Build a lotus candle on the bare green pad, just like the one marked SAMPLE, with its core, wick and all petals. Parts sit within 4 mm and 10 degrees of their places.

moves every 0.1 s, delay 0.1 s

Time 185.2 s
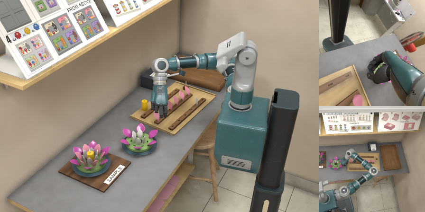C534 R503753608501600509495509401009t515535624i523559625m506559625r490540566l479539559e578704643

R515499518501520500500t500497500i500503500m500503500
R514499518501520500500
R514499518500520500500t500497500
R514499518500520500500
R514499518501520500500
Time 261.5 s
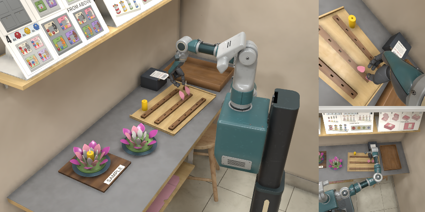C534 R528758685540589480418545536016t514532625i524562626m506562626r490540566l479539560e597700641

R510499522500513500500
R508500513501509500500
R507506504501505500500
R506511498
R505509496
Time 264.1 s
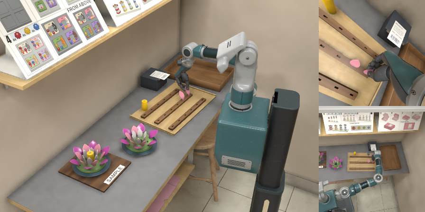C534 R536769690537589474426545550000t515539625i525553626m506554626r490540566l479539560e600702640

R501490499t502517493i498494497m499494496r500500497
R501487499t502518492i498492496m499492495l501500497
R500484499t502518493i498490496m499491496r500500497l501501497
R501484498t502517493r500500497
R501489498l500500498
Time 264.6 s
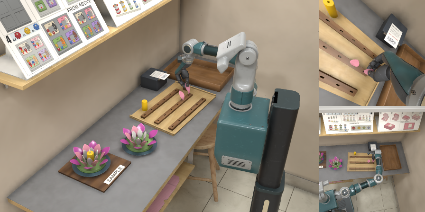C534 R536763690536589474426545550000t515541624i524554625m506553625r490540562l479540556e601702640

Rr500500497l500500498
hold
Rr500501497l500501498
R500498498
R498490494500502500500
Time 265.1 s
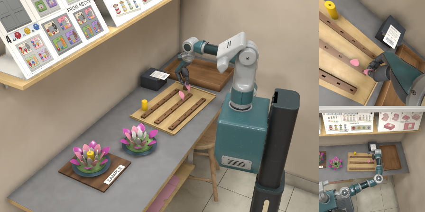C534 R536762690537589474426545550000t515541624i524554625m506553625r491540558l479540553e601701640

R494483488500505499500r499501499l500501498
R489486479501510499500
R484493470501515498500
R481498465500518498500t501517493r500501499
R479499463500518497500
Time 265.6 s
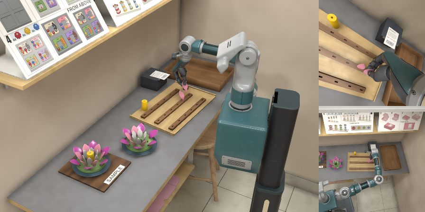C534 R531757680534589469437546562000t515541624i524554625m506553625r490542557l478541551e602701640

R479500463500519497500
R479500462500519497500
R480500462499519498500
R479499462499519498500
R480499462499520498500
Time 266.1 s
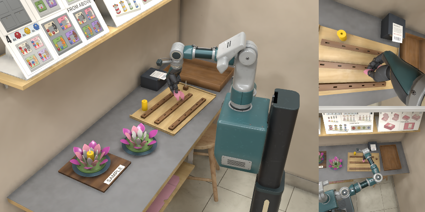C534 R519757661526587459463548579000t515541624i524554625m506553625r490542556l478541551e598701641

R479499462499520498500
R480500462498519497500
R480500462498519497500
R479499462498519498500
R479499462498520498500
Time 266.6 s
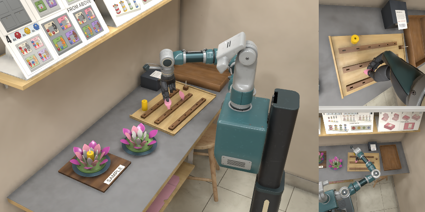C534 R507757642514586450494551586000t515541624i524554625m506553625r490542556l478541551e588700643

R480499462498519498500
R481500462498519498500
R480499462498519498500e473488498
R480499462498520498500e472487498
R480498462497520499500e473492497
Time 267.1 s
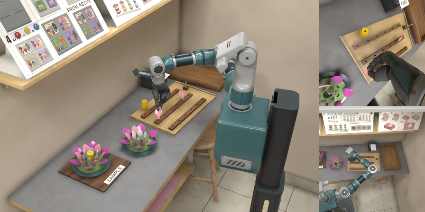C534 R496757623499584446525553581000t515541624i524554625m506553625r490542556l478541551e574698643

R481500462497519498500e472496496
R482500466497517499500
R485500471498514499500
R491501481498509500500
R495502489499505500500
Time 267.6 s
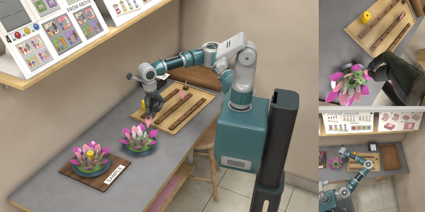C534 R486757606484582445549554568000t515541624i524553625m506553625r490542556l478541551e560695641

R496510491
R494518489
R494519490
R496514493
R499507495
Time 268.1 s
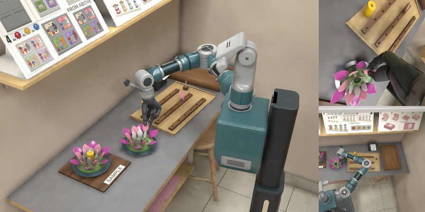C534 R483764602483582445551555566000t515541624i524553625m506553625r490542556l478541551e555697640

hold
hold
hold
R500501500
R500503500500499500500
R501504500
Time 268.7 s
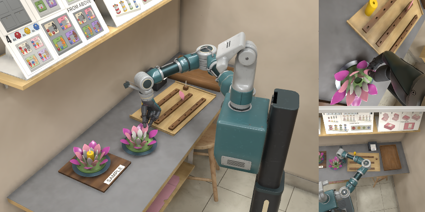C534 R483766602483582445551555566000t515541624i524553625m506553625r490542556l478541551e554698640

R501503499
R500502499
hold
R499500499502500498500
R498499498504500497500
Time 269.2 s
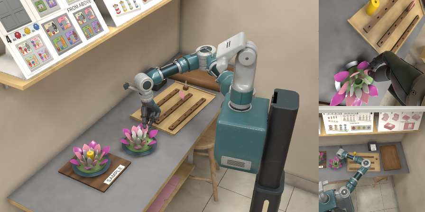C534 R482767602484582445551555567000t515541624i524553625m506553625r490542556l478541551e553698640

R498498496507501499500
R500498494510501501500
R502498493512501503500
R502498492512501504500
R503498493511501504500
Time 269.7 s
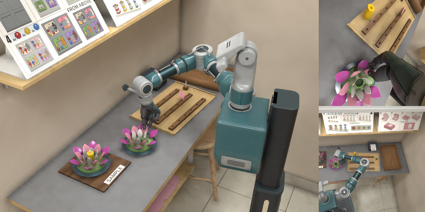C534 R482767600483589459551544574000t515541624i524554625m506553625r490542556l478541551e549697638

R503499493509500504500e494494497
R503500495506500503500
R502501496
hold
hold
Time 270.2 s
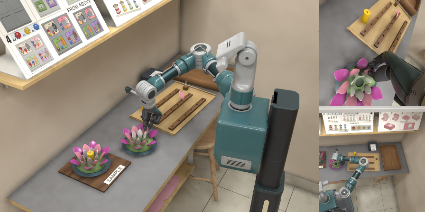C534 R483767599478593469550538578000t515541624i524554625m506553625r490542556l478541551e547695637

hold
R500501499t501516494m499491495r500501499
R500502499
R500502499
R501502498t501513496i499493498m500494497
Rt501504498i500498499m500498499
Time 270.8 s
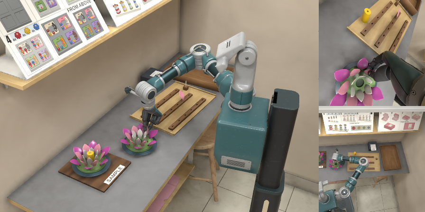C534 R483768599478593469550538578000t515541624i524553625m506553625r490543556l478541551e546695637

Rt500499500i500501500m500501500
R500501499i500502500m500501500
Rt500499500i500502500m500502500
Rt500498500i500503500m500503500
Rt500497500i500503500m500503500
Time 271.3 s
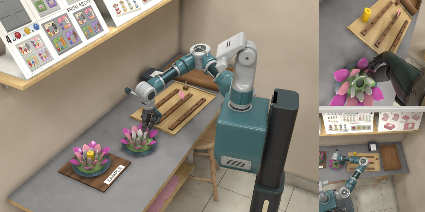C534 R483768599478593469550538578002t515539624i524555625m506555625r490543556l478541551e546695637

Rm500503500r500499501l500500501
Rt500498500r500498504l500499503
Rr500497505
R501497500500499500500t500499500r500499506l501498505
R506485508500497500500i500501500
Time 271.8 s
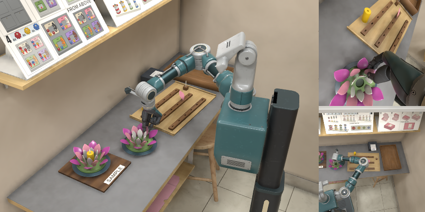C534 R483768599478593469550538578008t515536624i524558625m506558625r490540560l478540554e546695637

R511472518500494500500r500500502
R516473529500489501500r500500502l500500502
R519482536500484501500r500500502
R518492538500481500500l500500502
R517497537500480500500r500500502l500500502
